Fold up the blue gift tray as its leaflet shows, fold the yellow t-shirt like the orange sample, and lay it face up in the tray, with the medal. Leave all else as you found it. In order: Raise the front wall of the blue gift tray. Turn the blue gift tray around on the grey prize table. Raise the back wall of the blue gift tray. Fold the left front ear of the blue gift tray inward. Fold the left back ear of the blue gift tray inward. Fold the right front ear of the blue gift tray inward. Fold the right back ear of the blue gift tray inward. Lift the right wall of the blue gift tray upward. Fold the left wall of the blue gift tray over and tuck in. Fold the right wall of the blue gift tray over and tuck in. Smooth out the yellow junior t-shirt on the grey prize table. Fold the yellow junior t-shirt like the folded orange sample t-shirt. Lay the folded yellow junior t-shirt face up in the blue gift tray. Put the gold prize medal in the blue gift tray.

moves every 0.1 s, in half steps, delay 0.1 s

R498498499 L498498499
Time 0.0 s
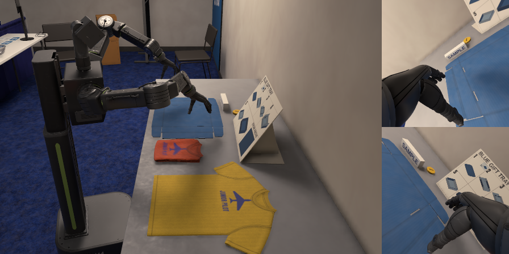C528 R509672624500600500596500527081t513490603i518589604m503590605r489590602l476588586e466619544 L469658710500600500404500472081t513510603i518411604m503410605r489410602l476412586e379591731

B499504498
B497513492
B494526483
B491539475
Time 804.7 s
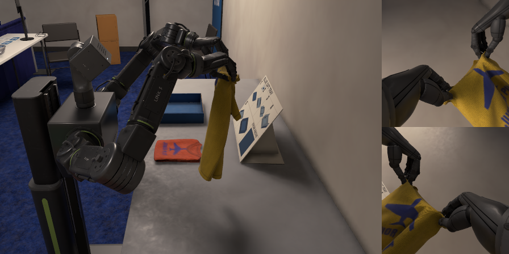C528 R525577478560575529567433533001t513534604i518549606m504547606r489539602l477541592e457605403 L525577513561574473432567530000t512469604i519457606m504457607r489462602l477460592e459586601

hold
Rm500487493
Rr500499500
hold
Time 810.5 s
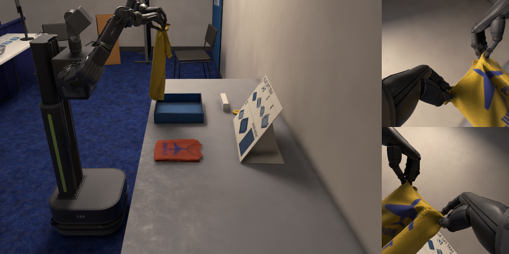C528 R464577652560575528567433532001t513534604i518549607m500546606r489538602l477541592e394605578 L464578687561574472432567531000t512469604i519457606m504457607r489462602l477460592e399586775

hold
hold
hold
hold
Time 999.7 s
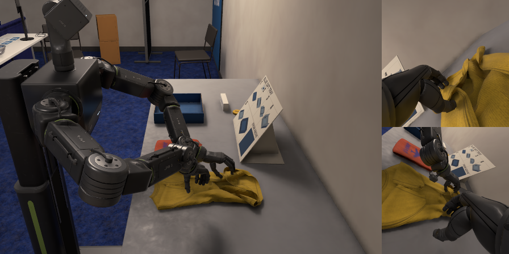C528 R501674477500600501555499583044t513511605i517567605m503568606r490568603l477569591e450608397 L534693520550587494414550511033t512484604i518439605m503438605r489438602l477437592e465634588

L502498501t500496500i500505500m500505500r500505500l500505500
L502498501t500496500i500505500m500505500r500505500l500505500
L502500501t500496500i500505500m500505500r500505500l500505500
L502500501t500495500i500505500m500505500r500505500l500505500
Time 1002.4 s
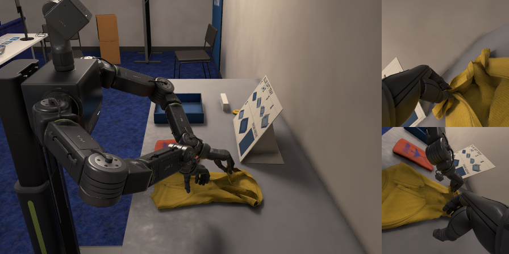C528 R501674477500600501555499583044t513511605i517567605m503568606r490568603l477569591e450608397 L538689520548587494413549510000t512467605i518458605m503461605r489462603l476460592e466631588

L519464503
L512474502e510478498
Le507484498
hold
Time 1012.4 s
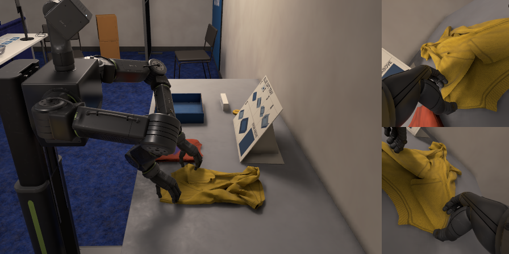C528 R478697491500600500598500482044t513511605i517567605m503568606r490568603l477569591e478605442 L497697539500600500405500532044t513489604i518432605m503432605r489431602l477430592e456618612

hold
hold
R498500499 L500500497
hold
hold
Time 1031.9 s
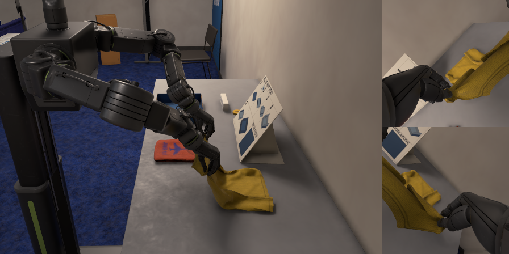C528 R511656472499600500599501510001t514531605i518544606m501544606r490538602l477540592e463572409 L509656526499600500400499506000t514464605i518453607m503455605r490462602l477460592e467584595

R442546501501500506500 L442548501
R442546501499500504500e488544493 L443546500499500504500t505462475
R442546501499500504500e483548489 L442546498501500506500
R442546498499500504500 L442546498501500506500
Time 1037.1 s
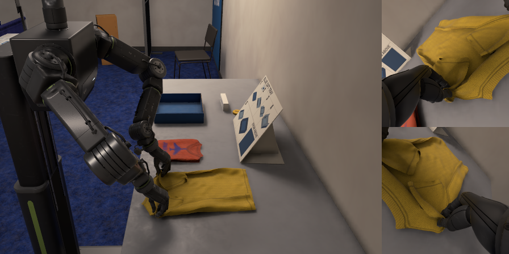C528 R470696471486599498598514511001t514531605i518545606m502545605r489541602l476543593e452603409 L468696525486599501401486507000t513464604i518452607m503454605r489459603l476457592e457611591

R497502500t499476500i499519499m501520500 L499502502t499529500i499480498m500479500
Rt499484500i499514499m501511500 Lt500519499i500488499m500488500r501489499l502491499
R498498499t500495500m500503500r501504499l501504499 Lt500506500i500493500m500494501l501497500
Ri500505499m500501500l500502500 L499498502m500497501l500499500
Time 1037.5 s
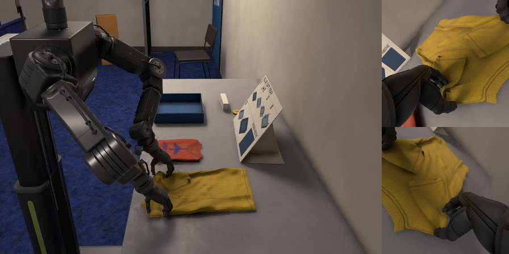C528 R469697471486599498598514511044t512510605i517567605m503568605r489567603l477568592e452603409 L468697525486599501401486507046t513490604i518432605m503432605r489433603l477431592e457611591

R499496502 L499496502
R499496502i500501500 Lt500499500
R499494502i500499501m500499500 L497496500
R499494502i500498501 L497494500i500501500m501500500e505494497
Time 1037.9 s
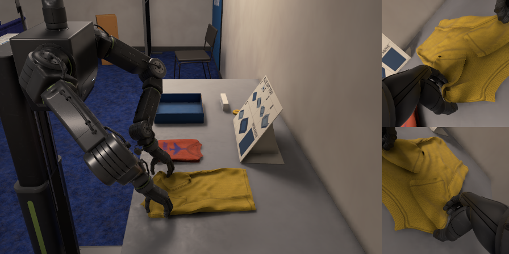C528 R469696471486599498598514511046t512511605i517570605m503568605r490568602l477570592e452603409 L468696525486599501401486507047t512490605i518431605m503431605r489432602l477430592e457611592

R499490502 L498490499i500502500e507490498
R499484502500500497500 L500484500m500501500
R500464500499500494500 L502464501500500497500m500502500
R503446500501500493500 L504446501499500494500
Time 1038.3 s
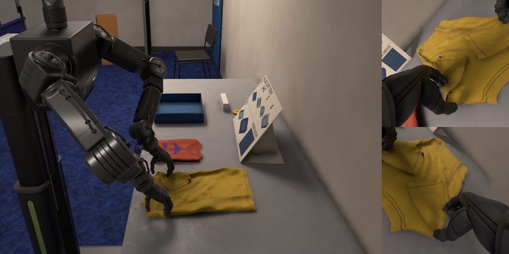C528 R470695471486599498598514511044t512511605i517568606m503567605r490568602l477570592e452602409 L468695525486599501401486507046t513489604i518432605m504431605r489432602l477430592e458610592

R503452500501500493500 L503452500499500494500m500501500
hold
L499492502500498497500
hold
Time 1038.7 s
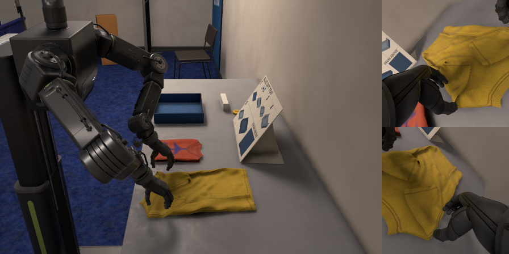C528 R470688471490599499599510511044t512511605i517568606m503567605r490568602l477570592e451599406 L469688525489599500401489507045t513489604i518432605m504432605r489432602l477430592e458607594

hold
hold
R502488501501488496500e505486497 L520478498499510494500e514476502
R507478501502478491500e502478488 L545458496499520489500
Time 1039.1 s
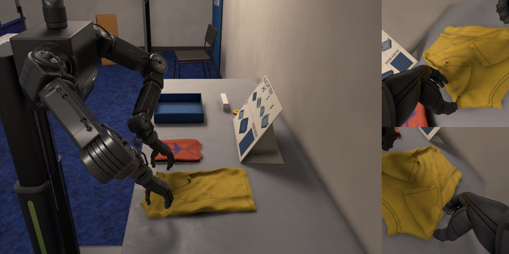C528 R470687471490600499599510511044t512511605i517568606m503567605r490568602l477570592e451599406 L469687525490599500401490506045t513489604i518432605m504432605r489432602l477430592e458607594

R512472502502468488500e489478478 L562442494499526486500
R510472500502466488500e477484471 L568442494499528486500
R510474500503464490500 L571454489499526489500
R508478499502464491500 L577472483498526493500
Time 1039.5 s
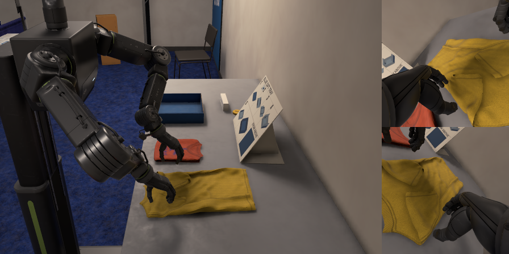C528 R473683471497600499595503532044t512511605i517568606m503567605r490568602l477570592e449595401 L482678524498600501403498523045t513489604i518432605m504432605r489432602l477430592e463597596

R508482499502464494500 L582486477498526496500
R508488499501464498500 L587492474498526499500e526468472
R508492496500464500500e492480485 L588494472498524499500e528468463
R507492498500464500500 L587494474500524500500
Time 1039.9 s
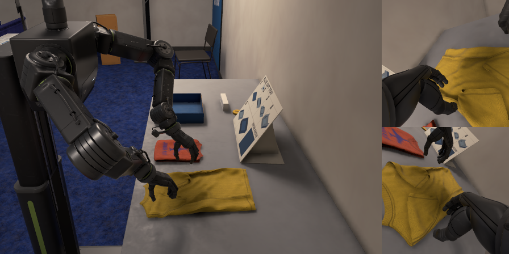C528 R474680471500600499587501550044t512511605i517568606m503567605r490568602l477570592e448592399 L495676520499600500407499536045t513489604i518432605m504432605r489432602l477430592e466593594

R507492498500464500500 L585496472500526500500
R507492498500464500500 L585496472498526499500
R508492499502464501500e505478497 L587496474498524499500e526472441
R508492499502462501500e508478499 L586496475498524499500
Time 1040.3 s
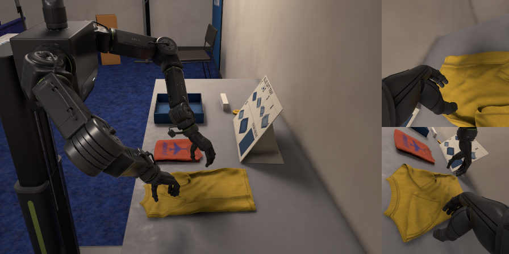C528 R476679471500600499574501567044t512511605i517568606m503567605r490568602l477570592e448588398 L510676515499600500414499550045t513489604i518432605m504432605r489432602l477430592e470588586

R506492499500462500500e512478502 L587494474500524497500e523476425
R506492499500464500500e519474508 L583494472500524500500e518482419
R506492499500468500500 L573494478498522499500e515486416
R504494501500474500500 L563492480500518497500e509492424
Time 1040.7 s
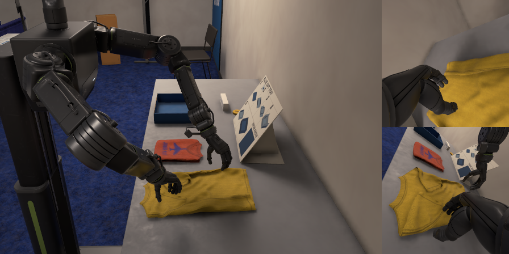C528 R478678470500600500555500583044t512511605i517568606m503567605r490568602l477570592e450583398 L527676510498600501423498564045t513489604i518432605m504432605r489432602l477430592e475583570

R504494501500478500500 L559492482499514494500
R502496501500482500500 L543492486498510496500
L521496494498506499500
hold
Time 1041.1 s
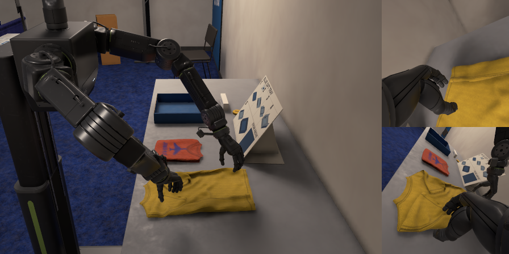C528 R479677470500600500546500589044t512511605i517568606m503567605r490568602l477570592e453580400 L535675507500600500427500569045t513489604i518432605m504432605r489432602l477430592e475585564

hold
hold
hold
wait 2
R499498504 L493498502
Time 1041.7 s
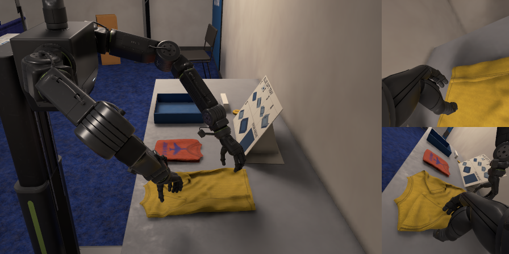C528 R479678470500600500545500589044t512511605i517568606m503567605r490568602l477570592e453579400 L535675507500600500428500569045t513489604i518432605m504432605r489432602l477430592e475586564

hold
hold
R497498503
hold
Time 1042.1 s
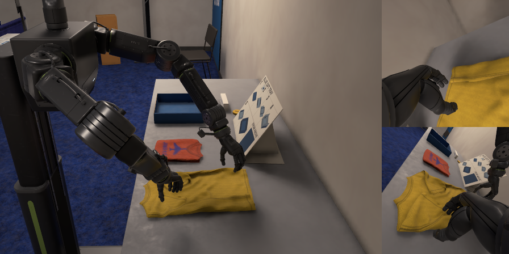C528 R479677470500600500545500589044t512511605i517568606m503567605r490568602l477570592e454579400 L535675507500600500428500569045t513489604i518432605m504432605r489432602l477430592e475586564

hold
L495498503
R498498506500498500500 L494498511 B500501496
R501498511500496500500 L493498520500496500500e502486504 B501501491
R502498517500494500500 L491498529500494500500 B502502487
R503500518500494500500 L492498532500492500500 B503502485
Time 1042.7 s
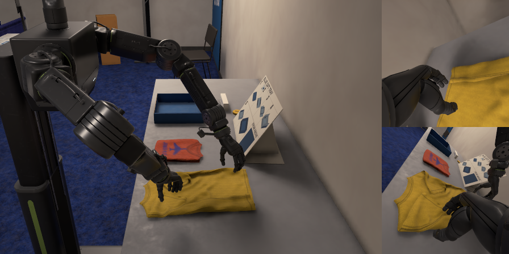C528 R478677470500600500545500589044t512511605i517568606m503567605r490568602l477570592e453579400 L535675507500600500428500570045t513489604i518432605m504432605r489432602l477430592e476585564

R502500520500494500500 L492498532500494500500 B502502486
R502500517500494500500 L491498526500494500500 B501502489
R500498510 L492496516
hold
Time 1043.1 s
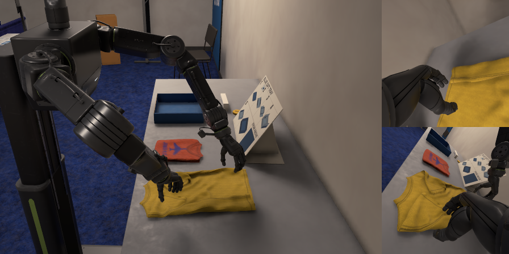C528 R479678470499600500545500589044t512511605i517568606m503567605r490568602l477570592e452579401 L535675507500600500428500570045t513489604i518432605m504432605r489432602l477430592e480580562

hold
L493498502
hold
hold
hold
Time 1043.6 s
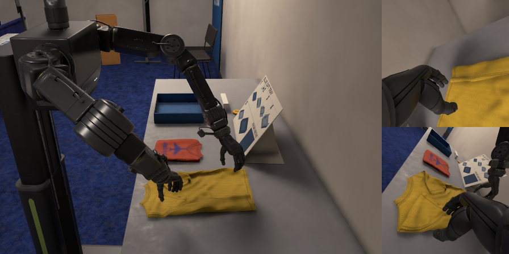C528 R479677470499600500545500589044t512511605i517568606m503567605r490568602l477570592e453579401 L535675508500600500428500569045t513489604i518432605m504432605r489432602l477430592e480579561

hold
Le497514516
Le495534535
Le490548546
Le483562551
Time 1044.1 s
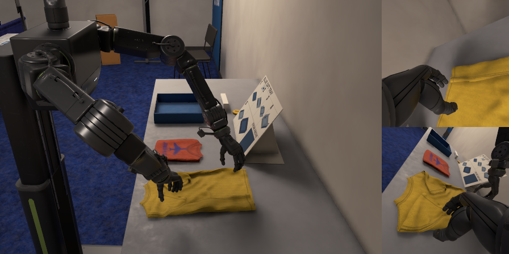C528 R478677470499600500545500589044t512511605i517568606m503567605r490568602l477570592e453579401 L535675507500600500428499569045t513489604i518432605m504432605r489432602l477430592e479583566

L495498503e480566546
Le475570539
Le473570529
L497500503e469570521
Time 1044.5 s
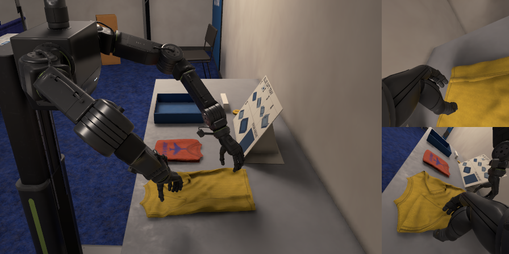C528 R478677471499600500545500589044t512511605i517568606m503567605r490568602l477570592e453579401 L535675507500600500428499569045t513489604i518432605m504432605r489432602l477430592e477591572

Le469572513
Le465570505
Le463570498
Le462568489
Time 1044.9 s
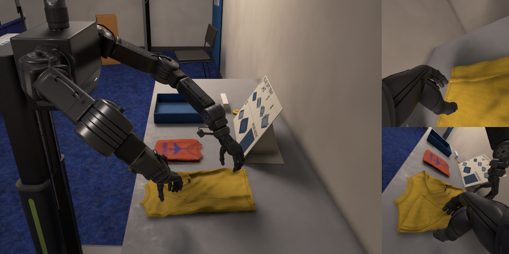C528 R478677471499600500545500589044t512511605i517568606m503567605r490568602l477570592e453579401 L535675507500600500428499569045t513489604i518432605m504432605r489432602l477430592e471603575

L497500503e467556486
Le479534488
hold
hold
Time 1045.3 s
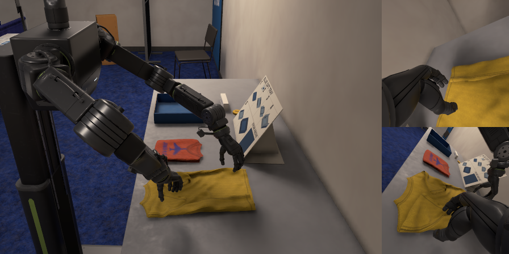C528 R478677471499600500545500589044t512511605i517568606m503567605r490568602l477570592e453579401 L535675508500600500428500569045t513489604i518432605m504432605r489432602l477430592e465613574

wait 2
L499496502
R499496502e504498501 Le503506500
Re503500500 Le503514505
Re504500498 L496496502e505522509
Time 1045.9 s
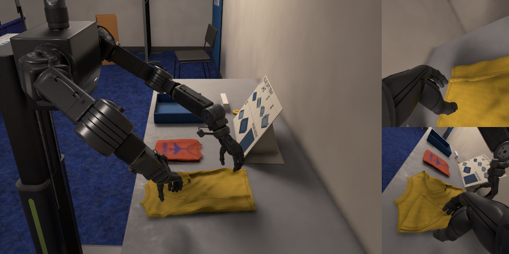C528 R479677471499600500545500589044t512511605i517568606m503567605r490568602l477570592e453579401 L535675508500600500428500569045t513489604i518432605m504432605r489432602l477430592e465614574

Re503500500 Le507524511
Re504500501 L497496500e507526511
Re504500501 Le509530510
Re503500503 Le509532510
